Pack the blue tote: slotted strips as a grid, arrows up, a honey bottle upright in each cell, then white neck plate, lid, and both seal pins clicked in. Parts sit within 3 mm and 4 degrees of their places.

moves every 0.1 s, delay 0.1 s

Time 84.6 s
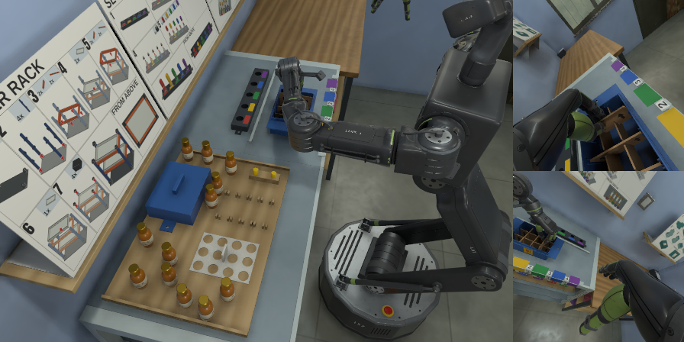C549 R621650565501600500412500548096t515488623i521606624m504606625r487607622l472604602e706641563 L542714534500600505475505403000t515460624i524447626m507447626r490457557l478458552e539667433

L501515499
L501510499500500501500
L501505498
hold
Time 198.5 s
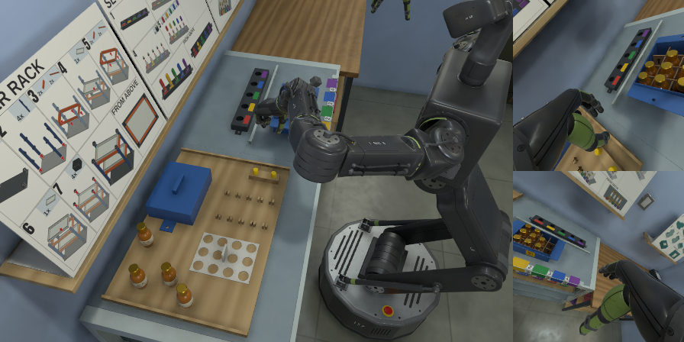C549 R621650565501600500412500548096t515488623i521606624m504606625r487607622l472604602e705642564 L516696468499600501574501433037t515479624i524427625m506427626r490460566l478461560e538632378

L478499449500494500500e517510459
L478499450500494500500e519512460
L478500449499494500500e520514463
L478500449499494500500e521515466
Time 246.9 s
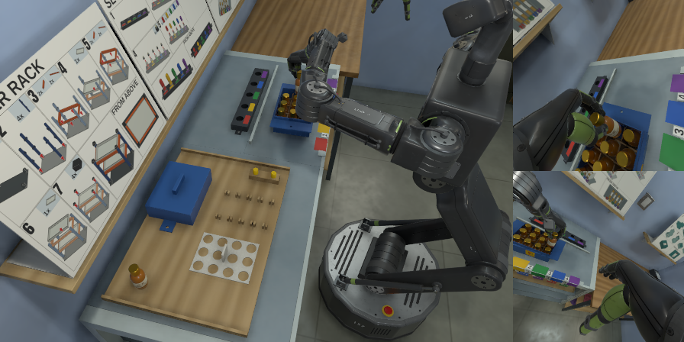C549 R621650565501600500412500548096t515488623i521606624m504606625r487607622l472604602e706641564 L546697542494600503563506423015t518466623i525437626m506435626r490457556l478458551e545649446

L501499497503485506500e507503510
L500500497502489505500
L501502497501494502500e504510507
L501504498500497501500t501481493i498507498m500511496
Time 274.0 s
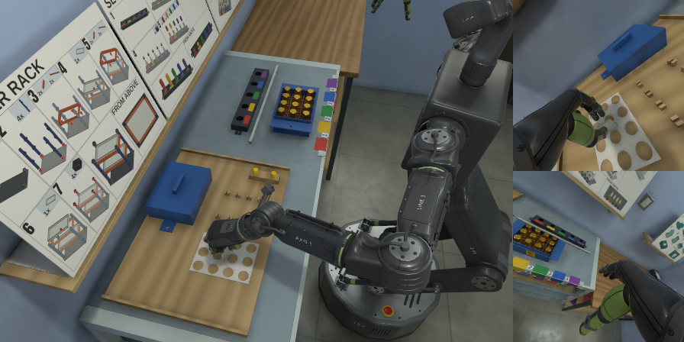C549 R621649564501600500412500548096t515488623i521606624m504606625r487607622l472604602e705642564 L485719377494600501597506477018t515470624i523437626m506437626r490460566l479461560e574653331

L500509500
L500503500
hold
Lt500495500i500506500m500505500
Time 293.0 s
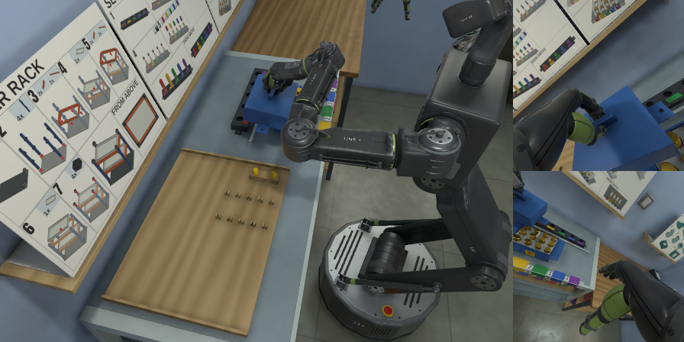C549 R621650565501600500412500548096t515488623i521606624m504606625r487607622l472604602e705642564 L523681505465593508591535479010t515466624i523441626m506441625r490457556l478458551e535661425

L539502539t501489496i499506498m500503498e517473547
L537508537i499505498e520476542
L531515532t501488496i499505498e521490537
L520519519501500500500t502485495i499506498m499505498e515504524
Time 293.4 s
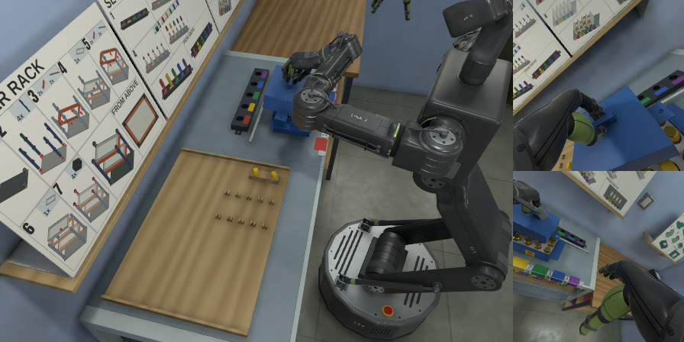C549 R621650565501600500413500548096t515488623i521606624m504606625r487607622l472604602e705642564 L538685521465593507591536480010t515466624i523441626m507440625r490457556l478458551e543653444

L508520507t502482493i499508497m499507497e507510511
L501513500t502480493i499509497
L500504498i498510497m500508497
L501499498
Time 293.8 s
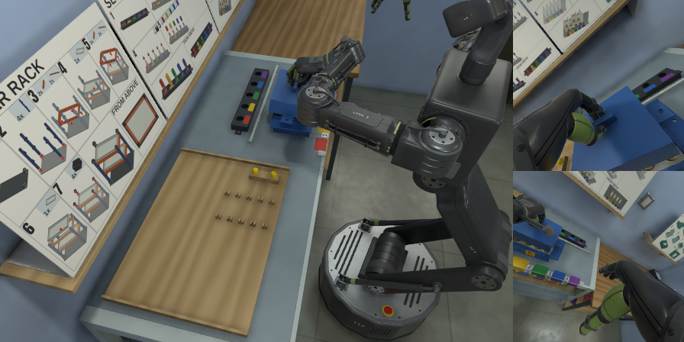C549 R621650565501600500412501548096t515488623i521606624m504606625r487607622l472604602e705642564 L540691524465593508591536480009t515465624i524441626m506440625r490457556l478458551e544656446

hold
Lt502483494m499507497
Lt502485495i499509497
Lt502486495i499508497m499506498
Lt502487495
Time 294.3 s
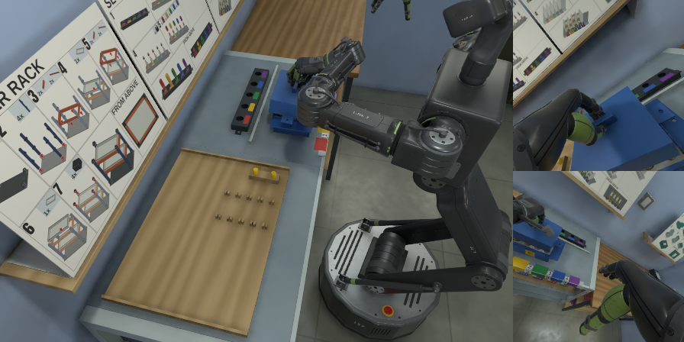C549 R621650565501600500412500548096t515488623i521606624m504606625r487607622l472604602e705642564 L540691524465593508591536480009t515465624i523441626m506440625r490457556l478458551e544656446

Lt502487496m500505498
L500498498i499507498
Lt502485495
Lm500505498
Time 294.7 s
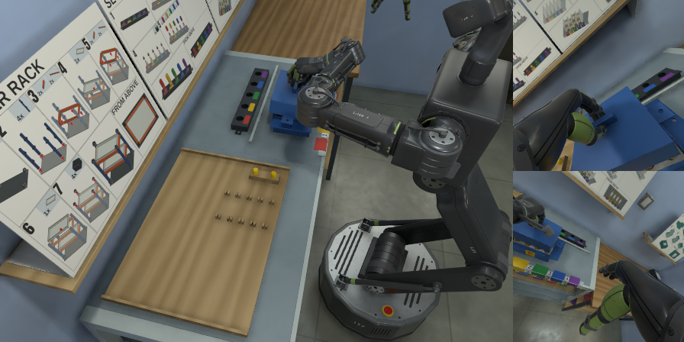C549 R621650565501600500412500548096t515488623i521606624m504606625r487607622l472604602e705642564 L540691523465593508591536480010t515465624i524441626m506440625r490457556l478458551e544656446

Li499508497
Lt502487496
hold
hold
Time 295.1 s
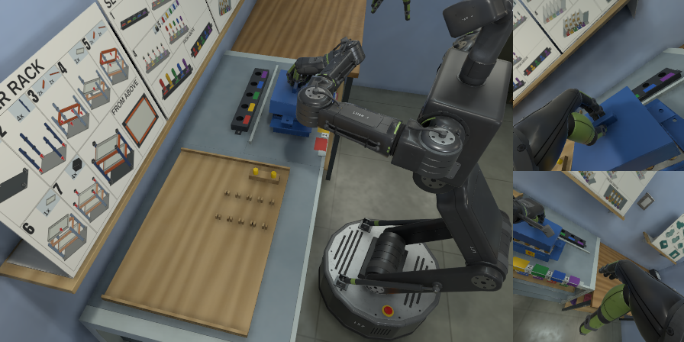C549 R621650565501600500412500548096t515488623i521606624m504606625r487607622l472604602e705642564 L540691523465593508591536480010t516465624i524441626m506440625r490457556l478458551e544656446

hold
hold
hold
L502500501500499498500
L504502504499499496500
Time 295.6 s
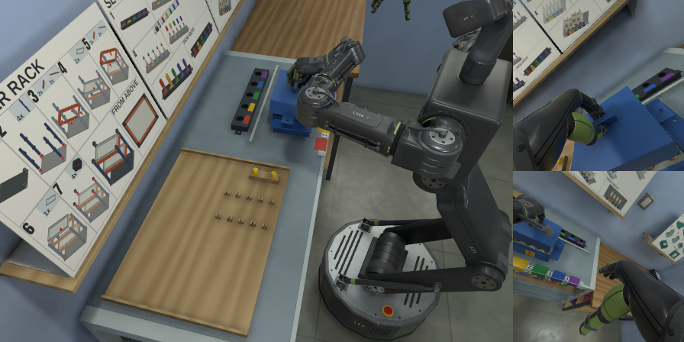C549 R621650565501600500412500548096t515488623i521606624m504606625r487607622l472604602e705642564 L540691523465593508591536480010t516466624i524441626m506440625r490457556l478458551e544656446

L505503505499499495500
L504504504500499496500t501486495i499506498m500504498e504497506
L503506501500499497500e503494504
L501508499500500499500e501496502
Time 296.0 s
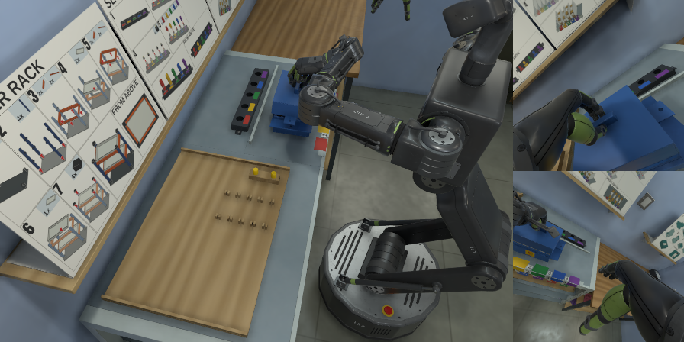C549 R621650565501600500412500548096t515488623i521606624m504606625r487607622l472604602e705642564 L542694526471595506594530481010t516466624i524441625m507440625r490457556l478458551e546656448

L501509499e501501501
L501510498t502485495i498507498m499506498
L501509499i498508497
L500507499t502484494i498509497
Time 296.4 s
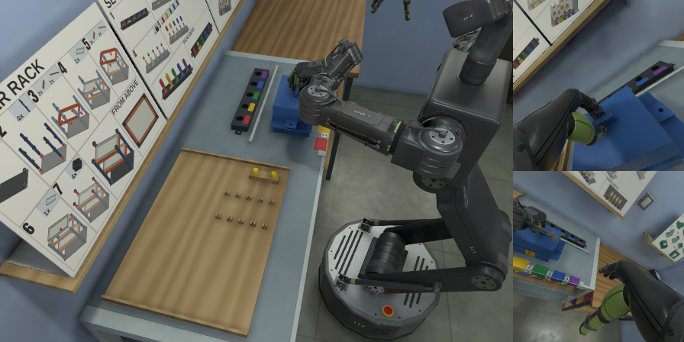C549 R621650565501600500412500548096t515488623i521606624m504606625r487607622l472604602e705642564 L542699526472596506594529481010t515465624i524440626m506440626r490457556l478458551e546657448

hold
L500501498m500506497
L500501498
hold
Lt501489496i499507498m500505498
Lt500496499i500502499m500502499
Lt500501500i500499500m500499500
Lt500503500i500497500m500497500
Lt500504500i500497500m500496500
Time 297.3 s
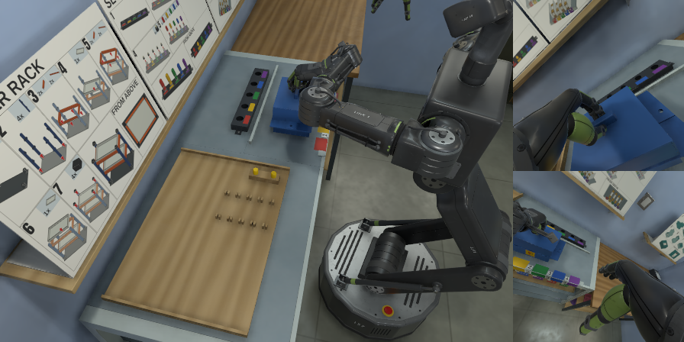C549 R621650565501600500412500548096t515488623i521606624m504606625r487607622l472604602e705642564 L542699526472596507594529481011t515465624i524439626m507439625r490457556l478458551e546657448

Lt500503500
Lm500499500
Lt500503501
L500498499t500509501i500493500m500495500r500501502l500501501
L500487498t499512501i500494500r500502504l501502503
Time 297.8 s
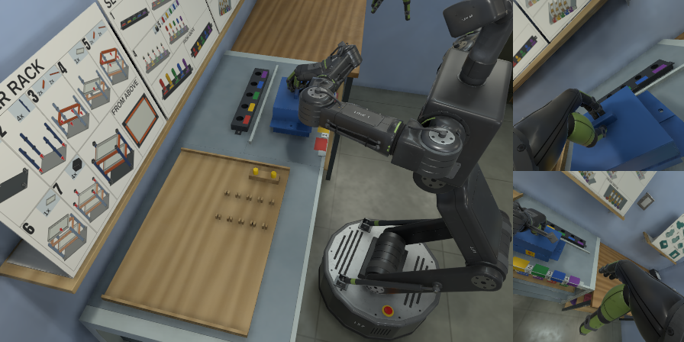C549 R621650565501600500412500548096t515488623i521606624m504606625r487607622l472604602e705642564 L542700526472596506594529481016t516467623i524436626m507435625r490457556l478458551e546658448

L499477495500500499500t499513501r500501503l501502506
L491475480499500497500t500505501r500501506l500500504
L482481464499501495500t500499500l500500502e479489466
L476490453499501496500r500500504l500500502e475493455
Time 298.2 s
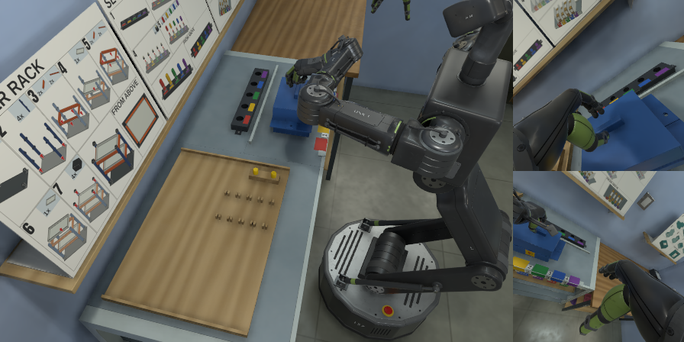C549 R621650565501600500412500548096t515488623i521606624m504606625r487607622l472604602e705642564 L541693523474596505594527481033t515479624i524431626m507430625r490459560l478460556e544654445

L475499450499500496500r500500502e478500452
L476503450499500496500r500500502e481503450
L477503451499501496500l501500502e485503448
L476503451499501496500r500500502e489503446
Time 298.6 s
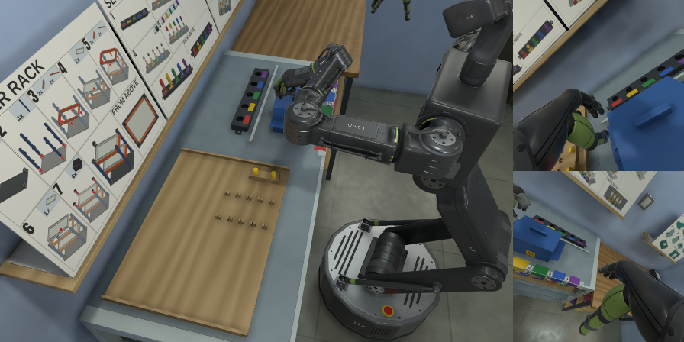C549 R621650565501600500412500548096t515488623i521606624m504606625r487607622l472604602e705642564 L530692499481598505596520479031t515476624i524431626m507430625r490459565l478460558e533654418

L475504450499500496500e493503445
L475504450498500496500e497502445
L476503450498500495500e501502444
L476504450499500495500e506502444
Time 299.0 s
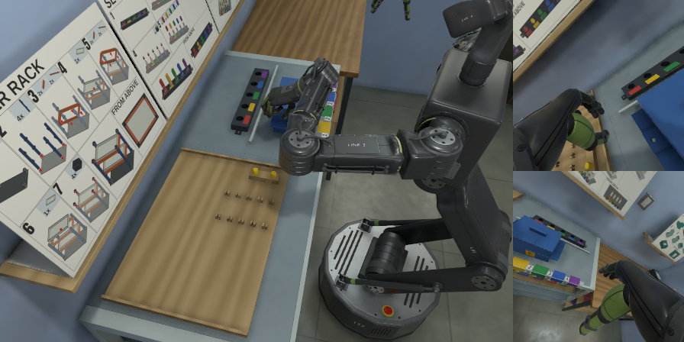C549 R621650565501600500412500548096t515488623i521606624m504606625r487607622l472604602e705642564 L521694481486599503597514479031t515476624i524431626m507430625r490459566l479460559e531655399

L476506450499501496500e510503446
L477512452499501496500e513504449
L478519456499500496500
L483528467498500495500
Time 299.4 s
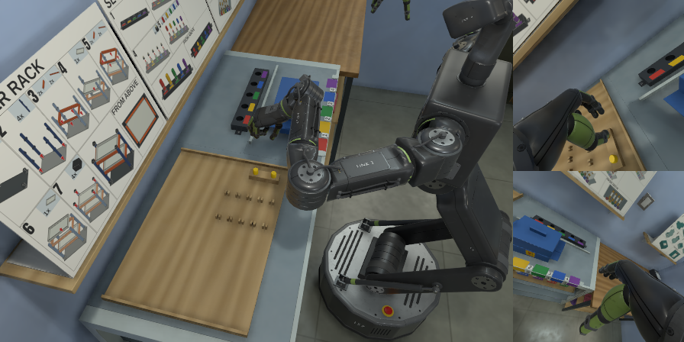C549 R621650565501600500412501548096t515488623i521606624m504606625r487607622l472604602e705642564 L510698458494600502597506477031t515476624i524431626m507430625r490459566l479460559e537657371

L490534480499501495500
L495531490
L499521497
L500511500
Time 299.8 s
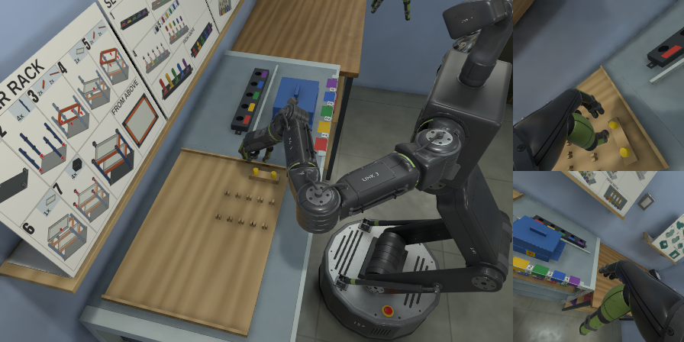C549 R621650565501600500412500548096t515488623i521606624m504606625r487607622l472604602e705642564 L506710450500600500597500476031t515476624i524431626m507430625r490459566l479460559e539661367

hold
L500500499
hold
hold
hold
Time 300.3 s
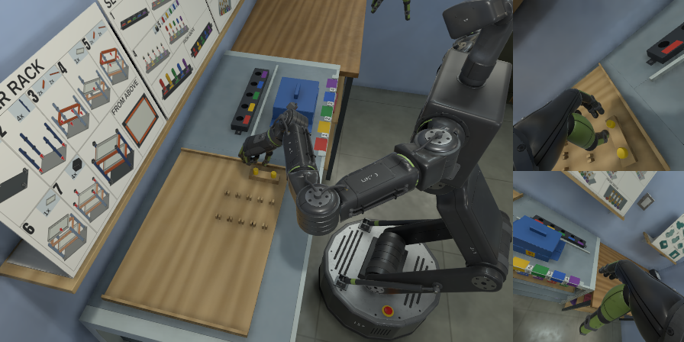C549 R621650565501600500412500548096t515488623i521606624m504606625r487607622l472604602e705642564 L506713450499600500597501476031t515476624i524431626m507430625r490459566l479460559e539662367

hold
L501499500
hold
hold
L500499500
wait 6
L499507500499500499500
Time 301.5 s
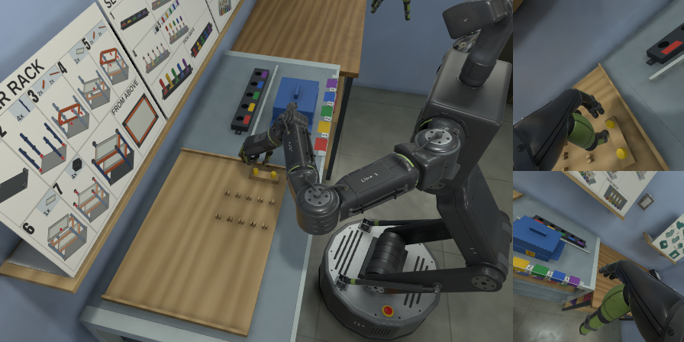C549 R621650565501600500412500548096t515488623i521606624m504606625r487607622l472604602e705642564 L506713450499600500597501476031t515476624i524431626m507430625r490459566l479460559e539662367

L498514500
L499517500
L500516500
L500515499e500503502
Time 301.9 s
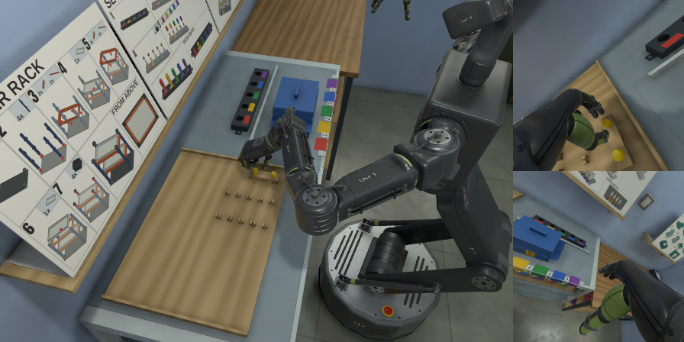C549 R621650565501600500412500548096t515488623i521606624m504606625r487607622l472604602e705642564 L505719451500600499597500476031t515476624i524431626m507430625r490459566l479460559e539664368

L501513499
L501507499
hold
L500499499
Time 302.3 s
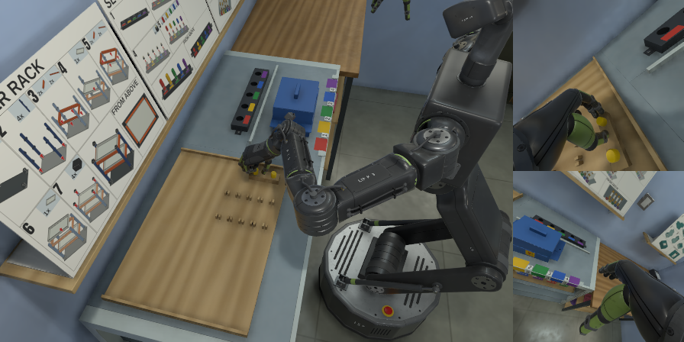C549 R621650565501600500412500548096t515488623i521606624m504606625r487607622l472604602e705642564 L505724451500600499597500476031t515476624i524431626m507430625r490459566l479460559e539665369

Lt500495500i500507500m500506500
Lt500489500m500510500
Lt500490500i500507499m500505500
Lt500496500i500505499m500506499
Lt500501500i500502500m500501500
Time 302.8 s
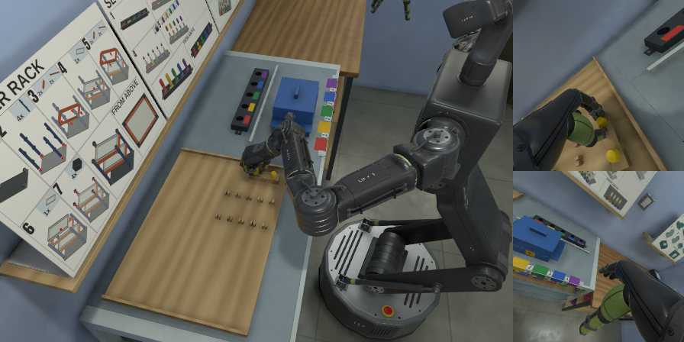C549 R621650565501600500412500548096t515488623i521606624m504606625r487607622l472604602e705642564 L505724451500600499597500476014t515467624i524438625m507438625r490459566l479460559e539665368

Lt501491497i499506499m499506498r500500498l500500499
Lt502479492i498511496m499510495r500500497l500500497
Lt503474490i497513495m499513494
Lt502479491m499510495r500500497
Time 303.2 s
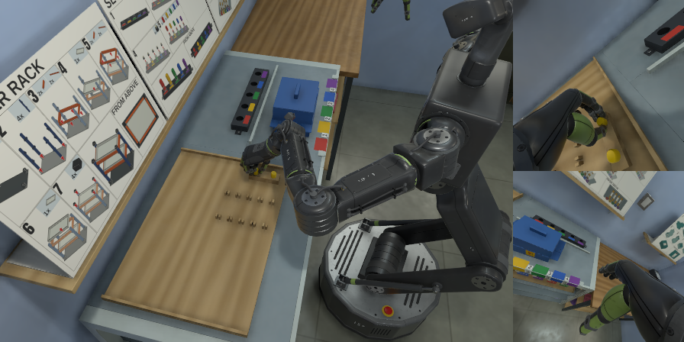C549 R621650565501600500412500548096t515488623i521606624m504606625r487607622l472604602e705642564 L505724451500600499597500476010t515465623i524440625m506441625r490459565l478460558e539665368

Lt502480492m500511496r500500497l501499498
Lt502481493i498512496m500510496l501499498
Lt502482494r500500497l501499498
Lt502484494i499511496m499509496l500500498
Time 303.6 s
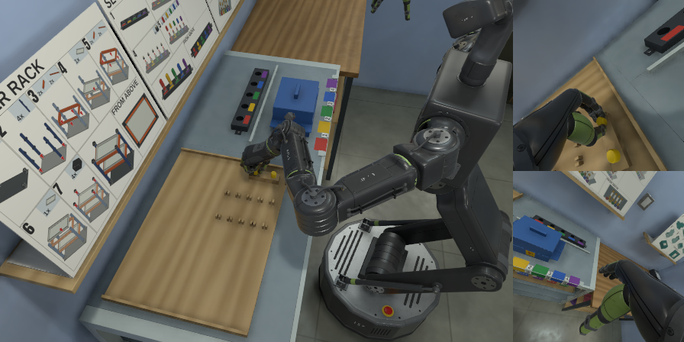C549 R621650565501600500412500548096t515488623i521606624m504606625r487607622l472604602e705642564 L505724451500600499597500476009t515465623i523440625m506441625r490459561l479459555e539665368

L501497499t501487496i499508497m500507497r500499497l500500498
L500487499t501489497i499507498m500506498l500500498
L500473500t501490497m500505498r500499497l500499498
L500459500t501491497i499506498r500499498
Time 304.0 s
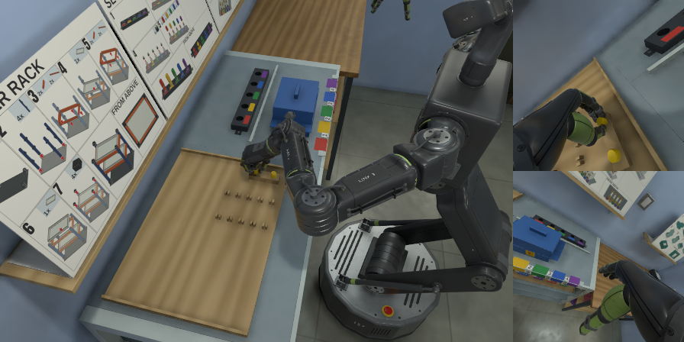C549 R621650565501600500412500548096t515488623i521606624m504606625r487607622l472604602e705642564 L505720451500600500597500477010t515466624i524440625m506441625r490459558l478459553e539664368

L500450499t501492497m500504498l500499499
L500444499t500493498i499505498r500499499e498477500
L502445501501500500500e498476503
L508449510t501488496i498506498m500505498
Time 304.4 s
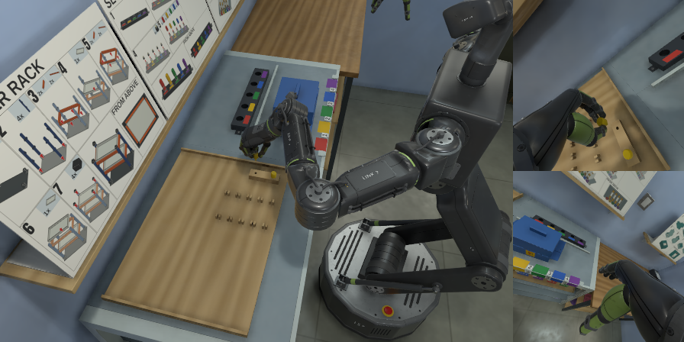C549 R621650565501600500412500548096t515488623i521606624m504606625r487607622l472604602e705642564 L505702451500600500597500477010t515466624i524441625m506441625r490458556l478458551e539657368

L516457522500499501500t501486496
L524472535500499501500i498507498m500506498
L530486543
L532495546e489493549
